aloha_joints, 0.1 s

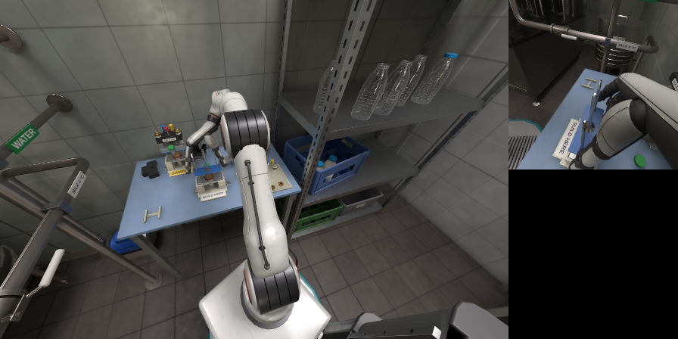R joints 24 34 74 -6 122 -128, 561 -89 942, -43 17 -89, 38 92 -1, 95, tips 21 -13 176, 21 145 177, 9 62 105, -14 57 94, -30 56 84. Torso joints 391. Base. Camera 4 103 1461, 54 -46 -70, -65 -76 0
[0.426, 0.590, 1.289, -0.109, 2.135, -2.233, 0.70, 0.021, -0.013, 0.176, 0.021, 0.145, 0.177, 0.009, 0.062, 0.105, -0.014, 0.057, 0.094, -0.030, 0.056, 0.084, 0.391, 0.000, 0.000, 0.000]

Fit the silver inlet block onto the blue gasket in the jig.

[0.429, 0.574, 1.215, -0.175, 2.255, -2.254, 0.72, 0.021, -0.015, 0.176, 0.021, 0.148, 0.177, 0.009, 0.062, 0.105, -0.014, 0.057, 0.094, -0.030, 0.056, 0.084, 0.391, 0.000, 0.000, 0.000]
